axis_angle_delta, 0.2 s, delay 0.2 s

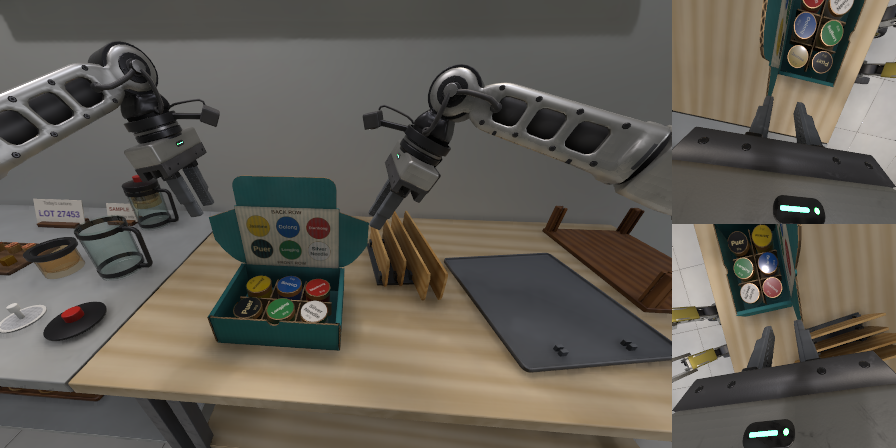R 516 -98 214, 12 41 -90, 99 -13 7, 29. L 556 218 226, 5 -21 -98, -99 13 -8, 30. Base. Camera 131 -5 417, 87 -5 -49, -5 -100 0

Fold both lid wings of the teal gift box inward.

right position: 3.1 0.5 -2.3; rotation: 0.17 0.98 -0.06 4.4; gripper: 1.9
left position: 2.8 -0.9 -2.5; rotation: 0.11 0.99 -0.02 4.4; gripper: 1.9
base: 0.0 0.0 0.0
